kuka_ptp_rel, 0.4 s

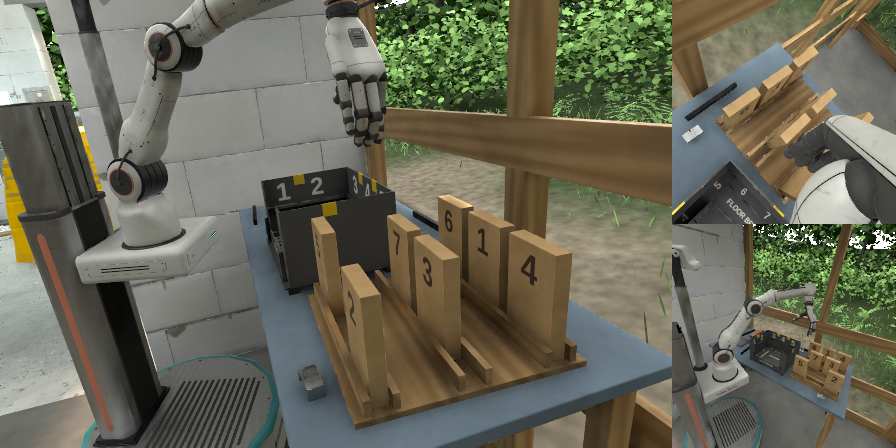R joints 14 28 54 -43 115 8, 657 -118 402, -25 43 -87, 44 -75 -50, 136, tips 21 -16 175, 30 149 177, 6 149 178, -18 150 173, -40 147 146. Torso joints 470. Base. Camera 671 -1054 475, -9 94 -32, 99 5 -11

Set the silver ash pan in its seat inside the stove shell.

PTP_REL {A1 0.03, A2 -0.12, A3 0.14, A4 0.04, A5 -0.05, A6 0.01}
SET_base({forward 31.3, left -22.2, turn_left 11.79})
